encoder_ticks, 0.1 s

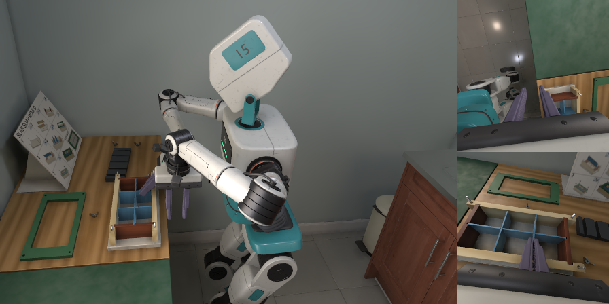R joints 90 31 -101 133 -134 91 104, 437 -85 78, 61 1 -79, 2 -100 0, 3. L joints 148 57 -122 126 -55 86 151, 325 228 229, 2 -5 -100, 100 2 2, 34. Torso joints 325. Base. Camera 372 1125 1004, -18 -84 -52, -98 16 7
3073,2396,901,3565,520,3084,3234,3,3735,2698,658,3484,1418,3032,3768,34,325,0,0,2048

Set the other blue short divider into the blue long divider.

3066,2396,895,3563,509,3082,3236,18,3735,2698,658,3484,1418,3032,3768,34,325,0,0,2048
